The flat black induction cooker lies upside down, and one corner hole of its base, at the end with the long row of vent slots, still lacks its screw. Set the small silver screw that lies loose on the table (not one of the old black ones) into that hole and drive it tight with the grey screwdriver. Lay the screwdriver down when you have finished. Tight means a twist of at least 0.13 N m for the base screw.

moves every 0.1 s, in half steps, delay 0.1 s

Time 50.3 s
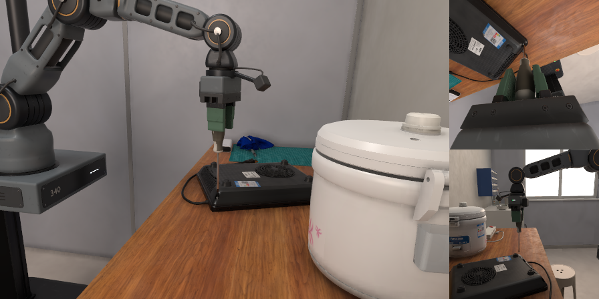C514 R498528410500600500454500411032e417464430

R499508506
R499508506
R499508504
R499506504
R500506502
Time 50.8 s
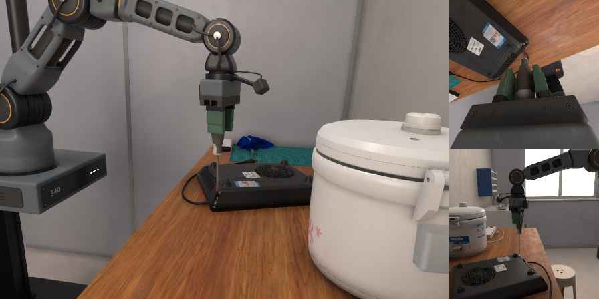C514 R497530411500600500454500411032e417463430

hold
R500504500
R500504500
R500504500
R500504500
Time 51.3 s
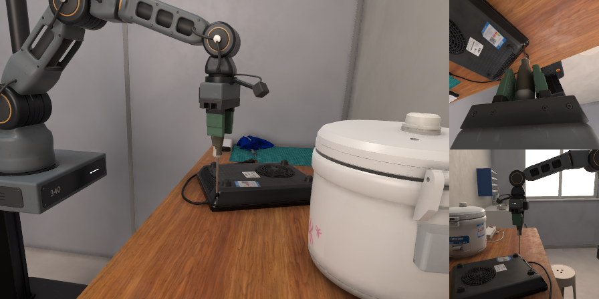C514 R497532411500600500454500411032e417464430

hold
R498504500
R500500500
hold
hold
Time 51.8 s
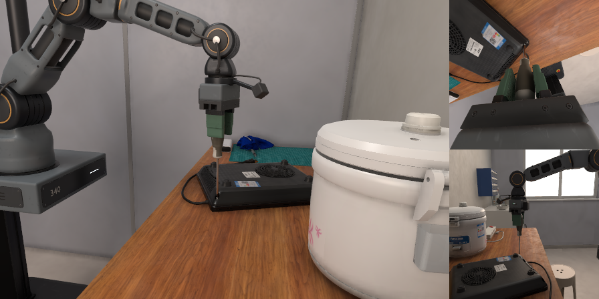C514 R497532411500600500454500411032e417464430

hold
hold
hold
R499504498500548500500
R499506498501598502500
R499506498501620502500
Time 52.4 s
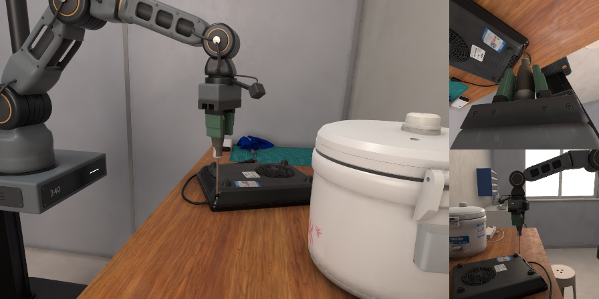C514 R497532411500600500428500431032e417464430

R499508498501624502500
R496506499501624502500
R496508499501624502500
R498506500501622502500
R498506500500624502500
